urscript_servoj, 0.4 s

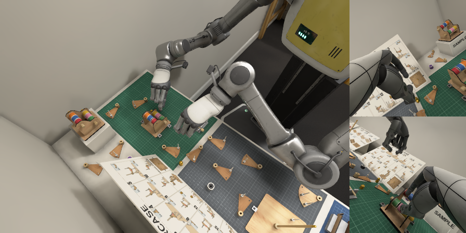R joints 5 31 -5 117 71 -46 -33, 605 -218 80, 44 47 -77, 54 55 64, 15, tips 15 29 134, 16 73 135, 7 47 80, -11 43 71. L joints 46 14 -59 112 -6 -103 77, 611 -45 168, 31 -6 -95, -95 -10 -31, 10, tips 17 -32 122, 18 -70 124, 7 -47 80, -11 -43 71. Torso joints 748. Base. Camera 773 181 737, -24 -43 -87, -84 55 -4
servoj([0.0888, 0.5393, -0.0868, 2.0360, 1.2406, -0.7962, -0.5785]) # right
rq_move(219) # right
set_thumb([0.015, 0.029, 0.134]) # right
set_index([0.016, 0.073, 0.135]) # right
set_middle([0.007, 0.047, 0.080]) # right
set_ring([-0.011, 0.043, 0.071]) # right
servoj([0.8107, 0.2384, -1.0261, 1.9598, -0.0982, -1.7891, 1.3416]) # left
rq_move(231) # left
set_thumb([0.017, -0.032, 0.122]) # left
set_index([0.018, -0.070, 0.124]) # left
set_middle([0.007, -0.047, 0.080]) # left
set_ring([-0.011, -0.043, 0.071]) # left
set_torso([0.748])
set_base([0.000, 0.000, 0.0000])

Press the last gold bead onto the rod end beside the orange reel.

servoj([0.0872, 0.5640, -0.1868, 2.1016, 1.1597, -0.7836, -0.7752]) # right
rq_move(218) # right
set_thumb([0.014, 0.029, 0.134]) # right
set_index([0.016, 0.072, 0.135]) # right
servoj([0.8411, 0.2942, -0.9451, 2.0521, 0.0008, -1.8545, 1.2343]) # left
rq_move(232) # left
set_thumb([0.016, -0.033, 0.122]) # left
set_base([0.000, 0.000, 0.0002])
